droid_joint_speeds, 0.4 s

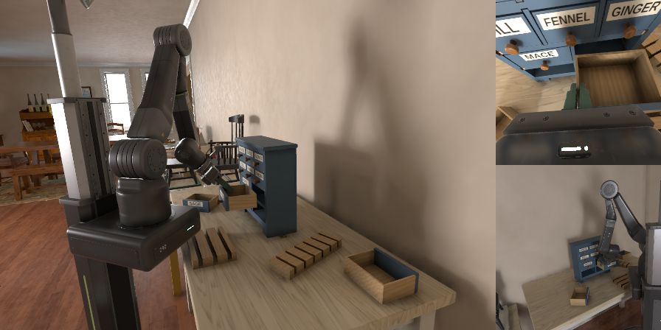R joints -94 40 124 75 -36 -23, 181 324 937, 54 41 -73, 61 -79 1, 5. Torso joints 536. Base. Camera 642 -585 1252, -38 90 -21, 93 38 -4

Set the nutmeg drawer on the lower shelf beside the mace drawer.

[0.03, 0.01, -0.02, -0.01, -0.01, -0.01, 1.00, 0.000, 0.000, 0.000, 0.000]
